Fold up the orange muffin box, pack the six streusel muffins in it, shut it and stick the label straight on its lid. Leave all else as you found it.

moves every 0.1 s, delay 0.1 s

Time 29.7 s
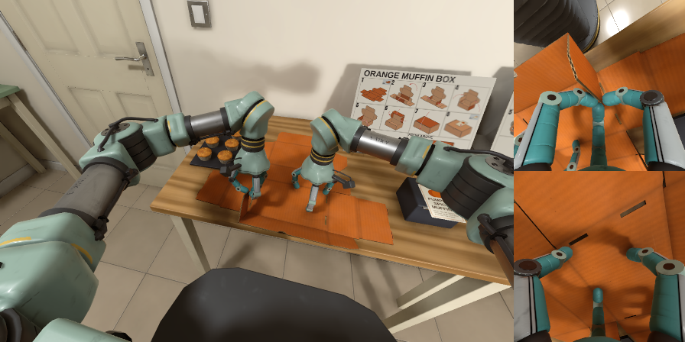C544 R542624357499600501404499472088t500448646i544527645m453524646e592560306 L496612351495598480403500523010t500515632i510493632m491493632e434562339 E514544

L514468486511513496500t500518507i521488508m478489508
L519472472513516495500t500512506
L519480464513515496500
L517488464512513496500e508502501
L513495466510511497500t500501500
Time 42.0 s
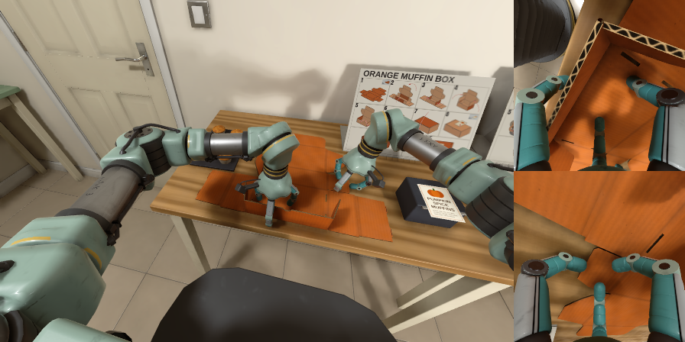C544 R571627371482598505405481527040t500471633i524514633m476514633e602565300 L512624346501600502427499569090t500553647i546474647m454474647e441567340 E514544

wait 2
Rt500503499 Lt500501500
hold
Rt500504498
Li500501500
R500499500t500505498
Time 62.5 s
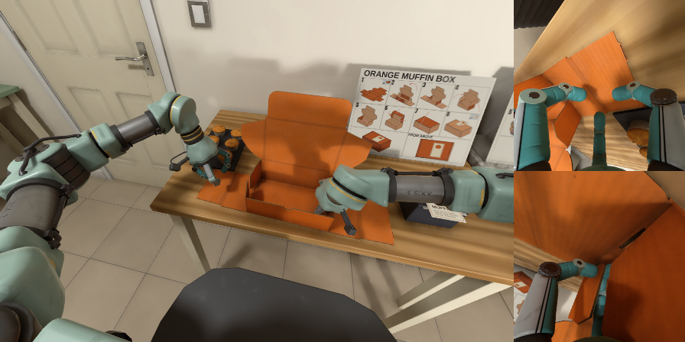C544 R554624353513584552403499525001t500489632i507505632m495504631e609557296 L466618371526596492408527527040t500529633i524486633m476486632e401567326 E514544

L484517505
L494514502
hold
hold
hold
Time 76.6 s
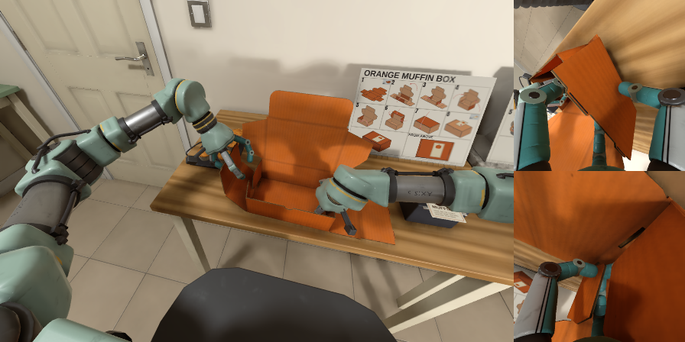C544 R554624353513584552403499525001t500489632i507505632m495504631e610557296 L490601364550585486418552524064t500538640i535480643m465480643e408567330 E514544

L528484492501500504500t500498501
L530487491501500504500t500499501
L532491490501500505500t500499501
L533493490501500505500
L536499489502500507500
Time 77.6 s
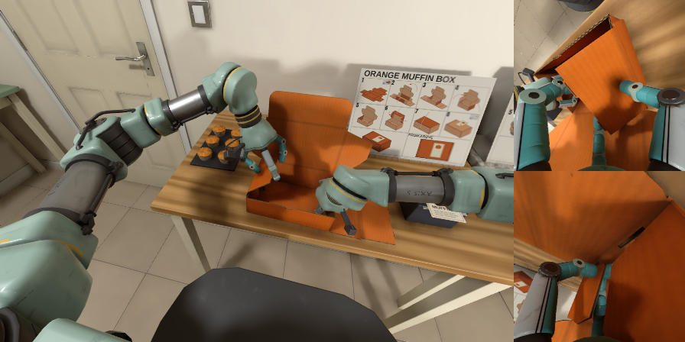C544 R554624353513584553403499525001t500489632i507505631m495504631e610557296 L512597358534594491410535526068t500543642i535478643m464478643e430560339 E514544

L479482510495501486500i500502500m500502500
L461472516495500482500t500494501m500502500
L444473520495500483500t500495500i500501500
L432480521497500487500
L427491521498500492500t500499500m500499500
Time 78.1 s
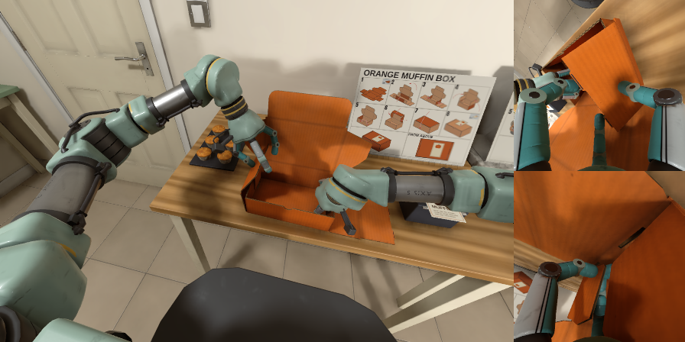C544 R554624353513584552403499525001t500489632i507505632m495504631e609557296 L503591361546588487416548524064t500538643i536480643m464480643e419561336 E514544

L425499521t500502500
L426505521500500500500t500503500
L428510520501500503500
L438521518501500505500t500502500
L450532514501500506500
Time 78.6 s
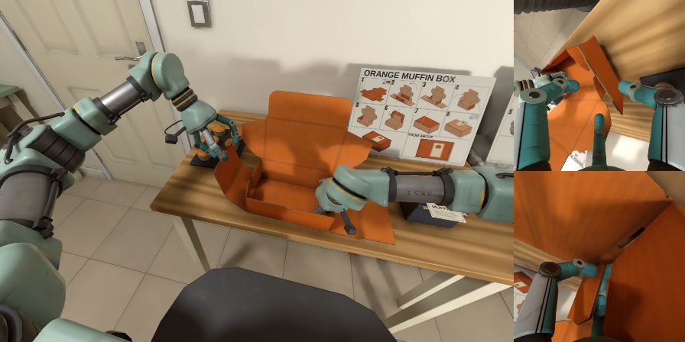C544 R554624353513584552403499525001t500489632i507505632m495504631e609557296 L472591370551585486418553524066t500540643i536480643m464479643e399559326 E514544

L468538508501500506500
L483538504501500505500
L494527501
L499516500501500502500
hold
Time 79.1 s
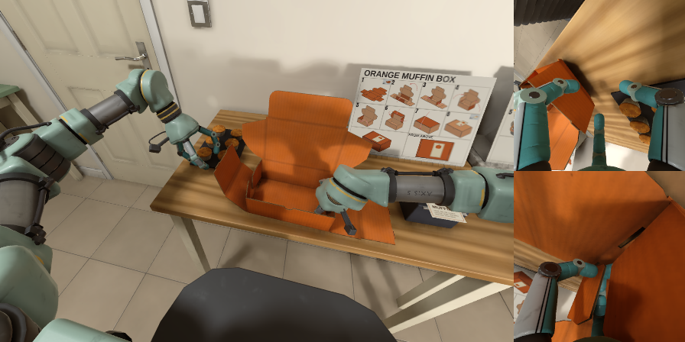C544 R554624353513584552403499525001t500489632i507505632m495504631e610557296 L461604373546588487415548524066t500541643i536480643m464479643e396562323 E514544

hold
hold
hold
L512501496499500499500
L522504493
L532506491499500498500
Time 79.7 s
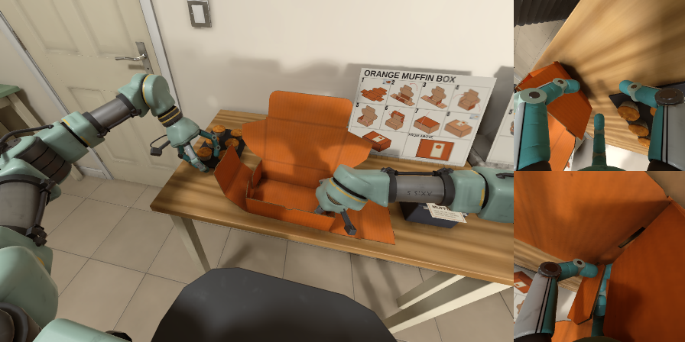C544 R554624353513584552403499525001t500489632i507505632m495504631e610557296 L463605373545588487415547525066t500541643i536480643m464479643e397563324 E514544

L535506490499500497500
L532501491498500494500
L529496492497500491500
L525491493497500489500
L524489493496500488500
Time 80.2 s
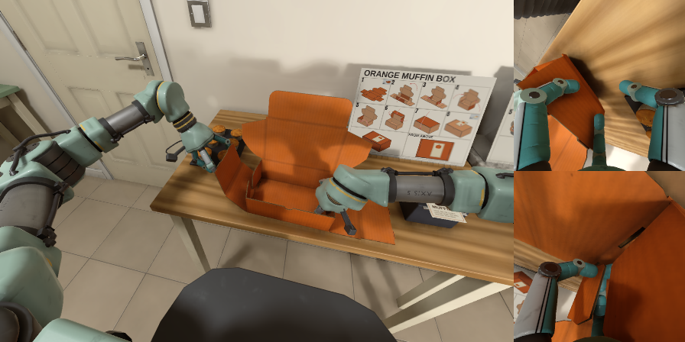C544 R554624353513584552403499525001t500489632i507505632m495504631e609557296 L474606370551585485419553523066t500541643i536480643m464479643e400568325 E514544

L525489492497500489500
L526491492497500491500
L528493492498500493500
L529493491498500494500
L529496491
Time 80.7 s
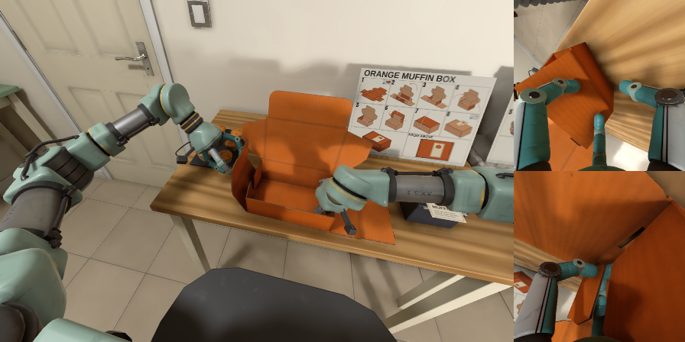C544 R554624353513584552403499525001t500489632i507505632m495504631e609557296 L484602367562577482426564521066t500541643i536480643m464479643e403571326 E514544

L529498491
L529500491500500500500
L530502491501500502500
L532506491503500509500
L534510490505500515500m500501500
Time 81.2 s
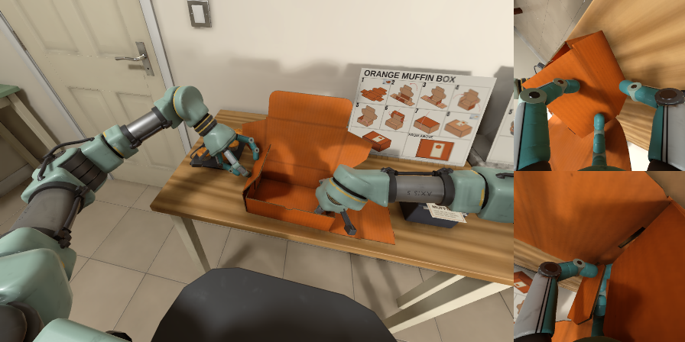C544 R554624353513584552403499525001t500489632i507505632m495504631e609557296 L494602364563575481428566520066t500541643i536480643m464479643e407573328 E514544

L529512491506500521500
L522512493507500524500i500499500
L515512495507500525500
L510511497507500526500i501499501
L505510498507500524500m500500501
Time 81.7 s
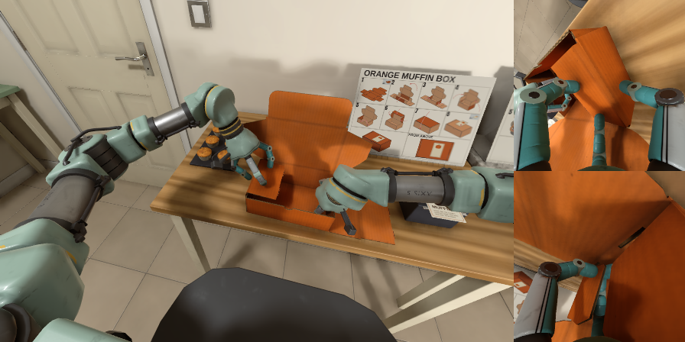C544 R554624353513584552403499525001t500489632i507505632m495504631e609557296 L504607361540591488413542525066t500541643i535480643m465480643e421566336 E514544

L502509500507500523500
L499509500506500522500
L498509501506500520500
L498506500504500515500
Lm500501500
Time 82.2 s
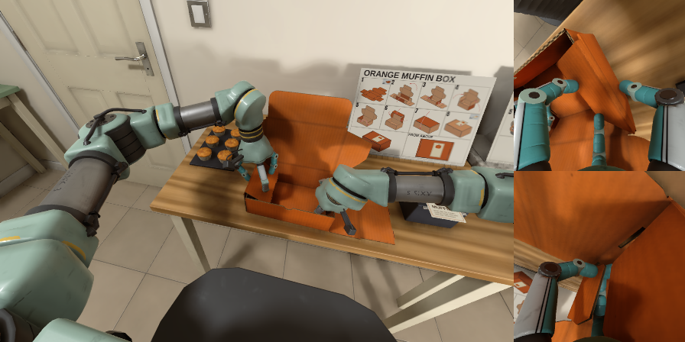C544 R554624353513584552403499525001t500489632i507505632m495504631e609557296 L504610361514599496405515528067t500541643i536479644m465479644e430559339 E514544

L499501500
Li499501499m500502500
Li499502499
L500500500
L500501500501500500500t500497497i496504495m503504495
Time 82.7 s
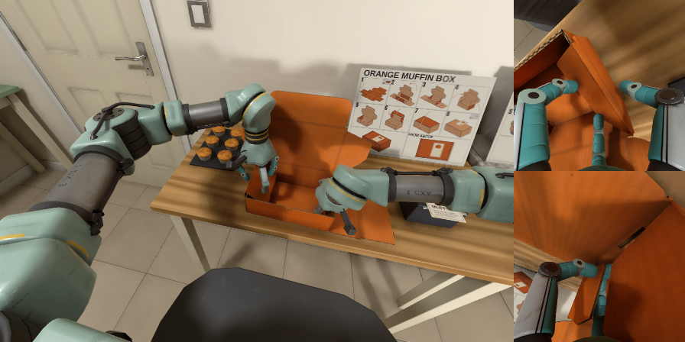C544 R554624353513584552403499525001t500489632i507505631m495504631e609557296 L503611361507600498404507528067t500541643i536478643m465478644e433557340 E514544

L500504501504500500500t500495494i496504494m504504494
L500508501507500500500i496504494m504504494
L500511502510500500500t500496495i495504494m504503494
L500513502512500500500i494504495m504503494
L500512503513500499500i494504496m504502496
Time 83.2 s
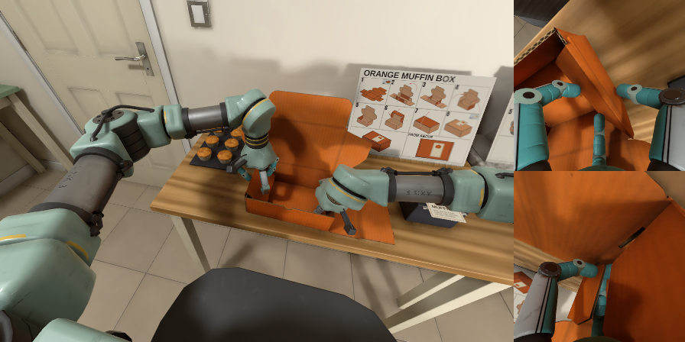C544 R554624353513584552403499525001t500489632i507505632m495504631e609557296 L503614362507600506404505528052t500534636i530482634m471483634e432558339 E514544

L499509503513500499500t500499498i495504498m504502498
L499508504512500499500t500498497i496504500m504502500
L499507504512500499500t500497498m504503500
L499507504512500499500t500496499i497505500m504503500
L499507504513499499500t500496500i497505500m505503500
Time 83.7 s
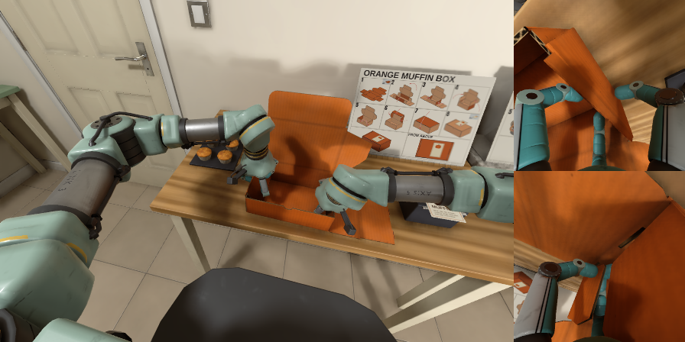C544 R554624353513584552403499525001t500489632i507505631m495504631e609557296 L503617364508597523404501529043t500531633i525482633m477487633e429561339 E514544

L499507504513499500500i497505500m505502500
L499507505513499500500i497506500m501500500
L499507504513500500500t500494500i497506500m499500500
L498506504512500500500i497506500
L498505504509500500500i497506500
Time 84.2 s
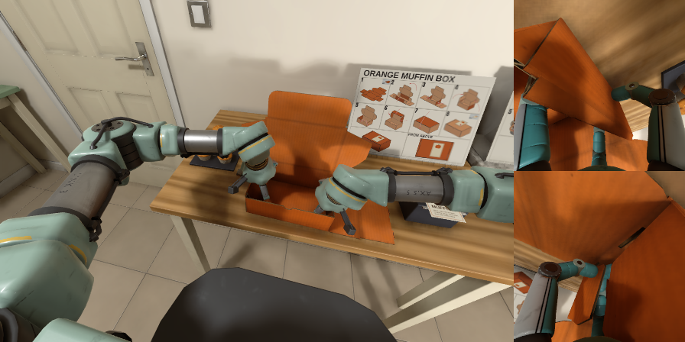C544 R554624353513584552403499525001t500489632i507505631m495504631e609557296 L503619366509592539404497528035t500525633i521483633m479488633e428563338 E514544

L499504504t500501499i497506500
hold
L499503503i497507500
L498502502t500501500
Li497507499
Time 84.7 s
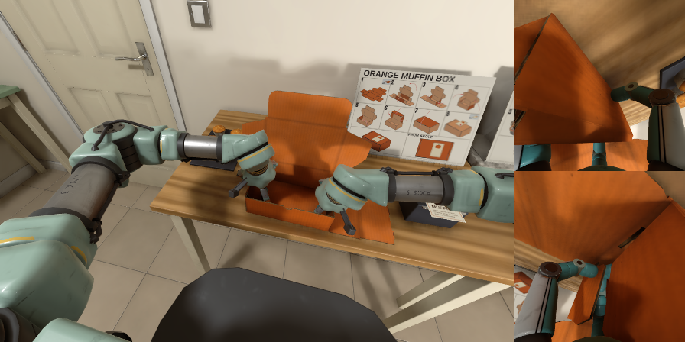C544 R554624353513584552403499525001t500489632i507505631m495504631e609557296 L504620366509590543404496528034t500526632i518484633m479488633e428564338 E514544

Li497507499
Li497507499
Li497507499
L499500501i497507499
Li496507499
hold
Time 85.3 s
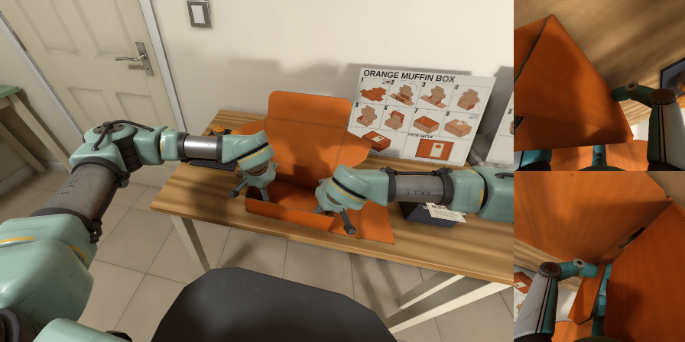C544 R554624353513584552403499525001t500489632i507505631m495504631e609557296 L504620366509590543404496528033t500527633i516486634m479488633e428564338 E514544

L499500501i496507499
Li496507499
Li496508499
Li495508498
Li495508498
Li495508498
Li495508498
Li495508498
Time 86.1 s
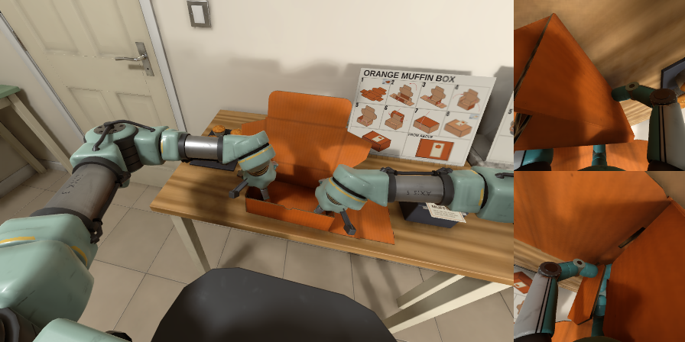C544 R554624353513584552403499525001t500489632i507505631m495504631e609557296 L504620366509590543404496528030t500527633i512488635m479488633e429564338 E514544

Li494509498
Li494509497
L499500502i494509497
L500500502i494509497
Lt500491497i490512490m509505495
Lt500484492i483516481m518510488
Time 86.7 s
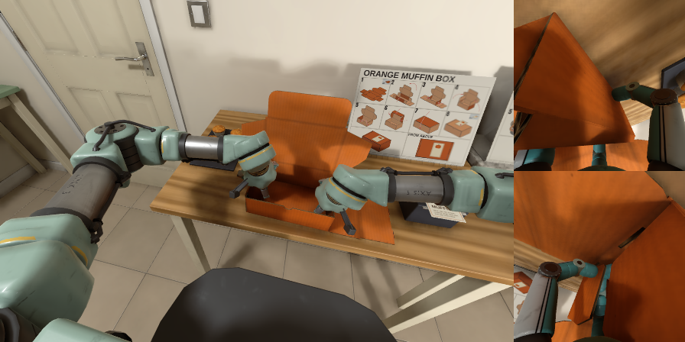C544 R554624353513584552403499525001t500489632i507505631m495504631e609557296 L504620366509590543404496528026t500527633i507490635m480489632e429564338 E514544

Lt500479488i478519473m522513482
L500499500i483517479m515509488
Lt500481490i485514485m515508490
hold
Lm515507489
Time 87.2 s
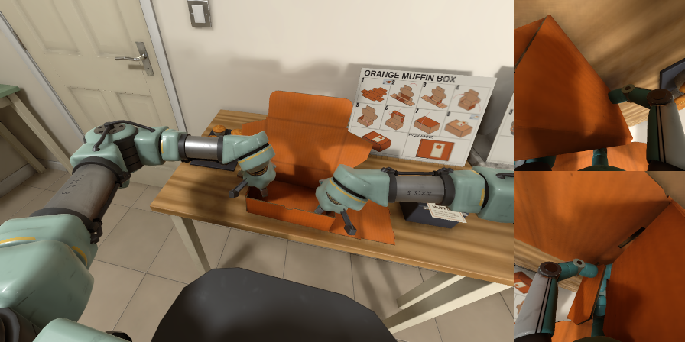C544 R554624353513584552403499525001t500489632i506505631m495504631e609557296 L503621367509590543404496528010t500521632i500495629m488495629e429564338 E514544

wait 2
L499503500501500504500t500486491i488510488m511504491
L495507501502500509500t500489493i491508491m508503494e512488504
L495511502504500513500t500491495i493507494m506501496e520482506
L496515501504500515500t500493496i496506496m504500498e526480507
L496519501503499512500t500495498i497505498m504500499e522489505
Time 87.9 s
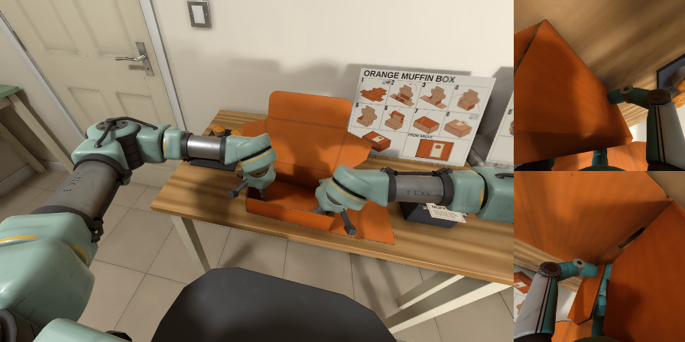C544 R554625353513584552403499525001t500489632i506505631m495504631e609558296 L502622367502589546405488528010t500519631i499494629m487494628e433559340 E514544

L497521500t500496499i499506499m503500500e517498503
L497520500t500497500i499508498m503500500e509505501
L497521500m502500500e505510500
L497521500i500507498e501514499
L496521501501500500500t500497499
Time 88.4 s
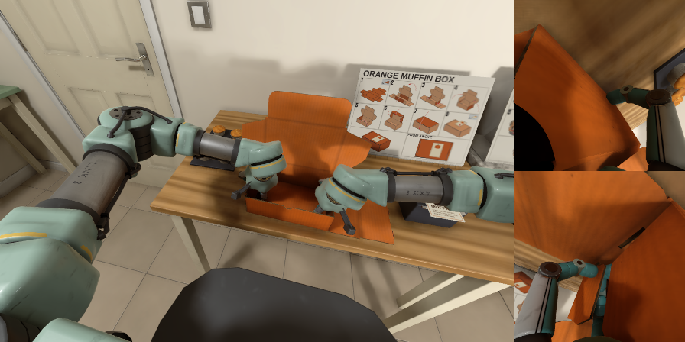C544 R554624354513584553403499526001t500489632i506505632m495504631e609558297 L502624368494589546406479527011t500520631i499494630m487494629e438556341 E514544

L496520501m502499500
hold
hold
Li500505498m501499500
hold
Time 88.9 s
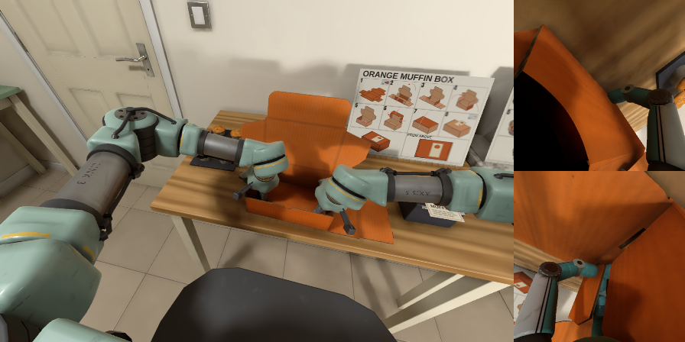C544 R554625354513584552403499526001t500489632i506505631m495504631e609558297 L502625368492589545406478527011t500522632i499495629m487494629e439557342 E514544

hold
hold
L495518502
L495519502t500496499i501504500m500498502
L495520501
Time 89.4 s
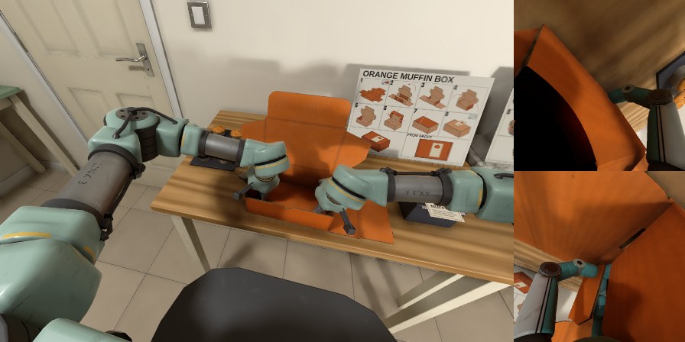C544 R554625354513584553403499526001t500489632i506505632m495504631e609558297 L502625368491589544406477527011t500522632i499496629m486494628e439557342 E514544

L494521501t500497499
L494521502i501503499
hold
Lm500499500
Li501503500
L494520502
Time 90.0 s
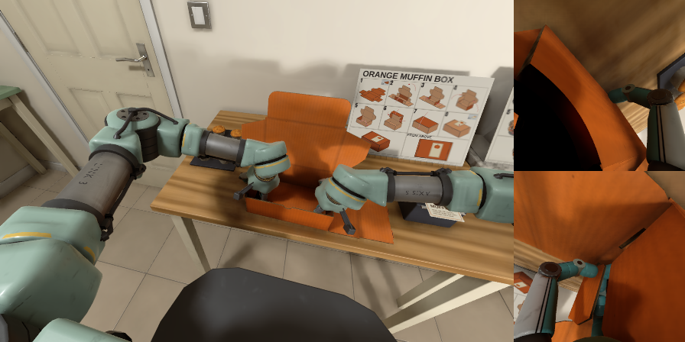C544 R554625354513584553403498526001t500489632i506505632m495504631e609558297 L502626368490590544406477527012t500523632i500497629m486492630e440557342 E514544

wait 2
L494517502t500492496i497505496m505503496
L493515503t500486493i490508490m512507491
L493512503t500483490i486511485m516509487
L493511503t500483490
L494510502t500481489i485510485m516508488
hold
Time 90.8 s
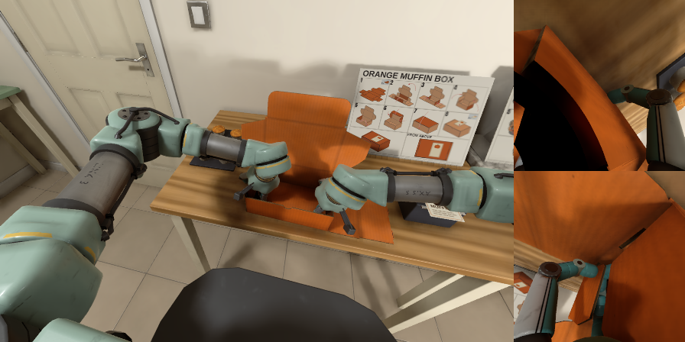C544 R553625353512584552403498525001t500489632i506505631m495504631e608558297 L502626367489589544406476526007t500521632i499499628m488494629e440557342 E514544

Li484511484
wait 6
L495513502t500483490i486510486m514507489
L496515502t500485491i487509488m513507491
L496517502i488508489m512506492
L496518502t500486492i489508490m511505492
Lm510505493
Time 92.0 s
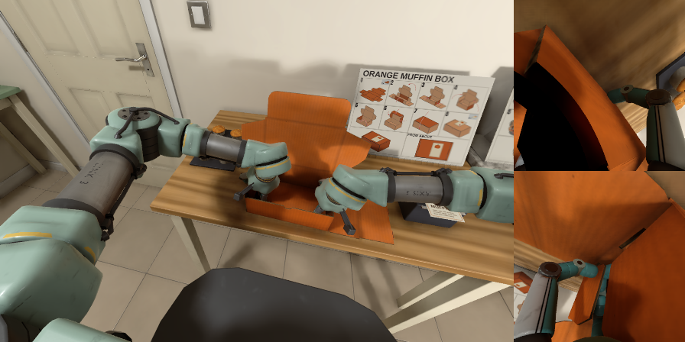C544 R554625353513584553403499525001t500489632i506505632m495504631e609558297 L502626367490589544406476526007t500521632i499499629m489495629e440557342 E514544

Lt500487492i490507491
L495518502t500487493
Lm509504494
Li491506492
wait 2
R501503499501500499500t500503499i497498498m503497498 L495516502t500489494i493505494m507503496
R501498499501500500500t500499500i499500500m501500500 L495515502t500490495i494504496m505502497
R501497499501500500500t500498500i501501500m499501500 L495514502t500491496i495504497m504501498
Rt500497500i503501500m498501500 Li496503498m504501499
